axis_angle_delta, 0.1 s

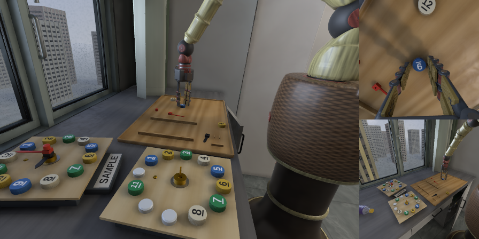R 636 -55 36, -1 0 -100, -53 -85 0, 40. Base. Camera 300 835 334, 34 -86 -39, -92 -38 5

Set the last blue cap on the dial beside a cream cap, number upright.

position: 0.0 0.0 -0.6; rotation: -0.09 -0.99 -0.09 0.2
base: 0.0 0.0 0.0
